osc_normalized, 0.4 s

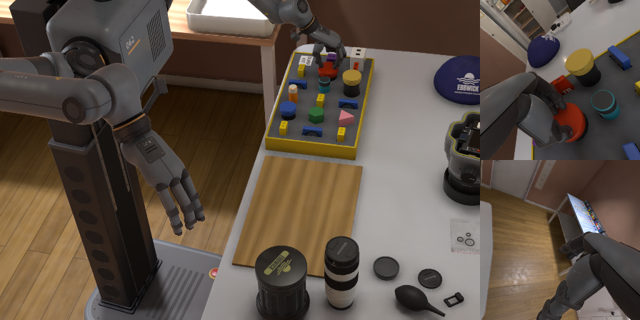R 416 -484 598, 0 1 -100, 87 -50 -1, 96, tips 17 -13 122, 29 106 123, 6 107 125, -18 107 121. L 390 620 97, 0 0 -100, -96 -26 0, 27, tips 17 -23 123, 25 -66 124, 6 -67 124, -13 -40 67. Base. Camera 894 -1244 1517, -30 66 -69, 93 35 -7

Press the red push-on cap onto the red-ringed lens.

[0.029, 0.041, 0.018, -0.007, 0.005, 0.000, -1.00, 0.000, 0.000, 0.000, 0.000, 0.000, 0.000, 0.000, 0.000, 0.000, 0.000, 0.000, 0.000, 0.001, -0.002, 0.028, 0.000, 0.000, 0.000, 0.42, -0.003, -0.006, -0.001, 0.000, -0.022, 0.001, 0.000, -0.011, 0.003, 0.000, 0.000, 0.000, 0.000, 0.000, 0.000]
